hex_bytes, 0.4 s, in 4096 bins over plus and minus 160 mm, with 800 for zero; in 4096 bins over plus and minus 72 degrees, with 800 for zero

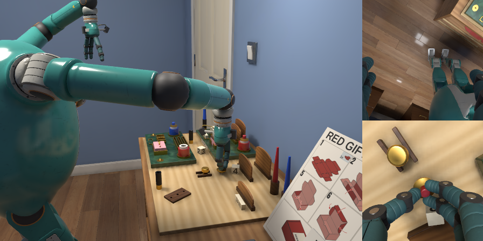R 129 463 924, -1 100 0, 34 0 94, 2, tips 0 -10 145, 12 11 147, -12 7 146. L -392 124 1352, 0 100 -1, 62 -1 -78, 126, tips 0 75 145, 12 -74 147, -12 -74 147. Base. Camera 507, -1 31 95, 100 3 0

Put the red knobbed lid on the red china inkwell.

9F48A46327F18037EFFFF8008008008007F17F6800800800800800800800800800000800800800800800800800800800800800800
